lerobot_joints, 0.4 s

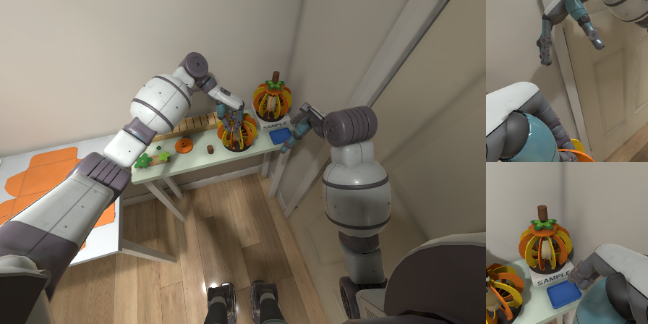R joints 10 13 1 133 15 -93 49, 537 -196 211, 12 46 -88, 88 -46 -12, 119, tips 21 -14 152, 30 130 154, 6 130 155. L joints 55 19 -43 75 85 -92 -52, 637 3 141, -32 -4 -95, 9 99 -7, 0, tips 22 -49 152, 25 -66 154, 9 -56 79. Torso joints 554. Base. Camera 116 -4 758, 51 -3 -86, -6 -100 0
{"right_j1.pos": 10.3, "right_j2.pos": 12.9, "right_j3.pos": 0.6, "right_j4.pos": 133.4, "right_j5.pos": 15.4, "right_j6.pos": -92.8, "right_j7.pos": 49.2, "right_grip.pos": 100, "right_thumb_x.pos": 21.3, "right_thumb_y.pos": -13.6, "right_thumb_z.pos": 151.9, "right_index_x.pos": 29.9, "right_index_y.pos": 129.6, "right_index_z.pos": 153.6, "right_middle_x.pos": 5.7, "right_middle_y.pos": 130.3, "right_middle_z.pos": 154.5, "left_j1.pos": 54.6, "left_j2.pos": 19.1, "left_j3.pos": -43.5, "left_j4.pos": 74.6, "left_j5.pos": 85.3, "left_j6.pos": -91.6, "left_j7.pos": -52.0, "left_grip.pos": 0, "left_thumb_x.pos": 22.0, "left_thumb_y.pos": -48.9, "left_thumb_z.pos": 151.9, "left_index_x.pos": 24.9, "left_index_y.pos": -66.1, "left_index_z.pos": 154.3, "left_middle_x.pos": 8.8, "left_middle_y.pos": -55.8, "left_middle_z.pos": 78.9, "t1.pos": 553.7, "forward.pos": 0.0, "left.pos": 0.0, "turn_left.pos": 0.0}

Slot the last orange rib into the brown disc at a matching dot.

{"right_j1.pos": 10.3, "right_j2.pos": 12.9, "right_j3.pos": 0.6, "right_j4.pos": 133.4, "right_j5.pos": 15.4, "right_j6.pos": -92.8, "right_j7.pos": 49.2, "right_grip.pos": 100, "right_thumb_x.pos": 21.2, "right_thumb_y.pos": -13.5, "right_thumb_z.pos": 151.9, "right_index_x.pos": 30.0, "right_index_y.pos": 129.5, "right_index_z.pos": 153.6, "right_middle_x.pos": 5.7, "right_middle_y.pos": 130.2, "right_middle_z.pos": 154.5, "left_j1.pos": 54.6, "left_j2.pos": 19.1, "left_j3.pos": -43.5, "left_j4.pos": 74.4, "left_j5.pos": 85.3, "left_j6.pos": -91.5, "left_j7.pos": -52.2, "left_grip.pos": 0, "left_thumb_x.pos": 24.7, "left_thumb_y.pos": -64.5, "left_thumb_z.pos": 146.4, "left_index_x.pos": 27.8, "left_index_y.pos": -50.6, "left_index_z.pos": 147.9, "left_middle_x.pos": 8.8, "left_middle_y.pos": -55.0, "left_middle_z.pos": 79.5, "t1.pos": 553.7, "forward.pos": 0.1, "left.pos": 0.1, "turn_left.pos": 0.0}
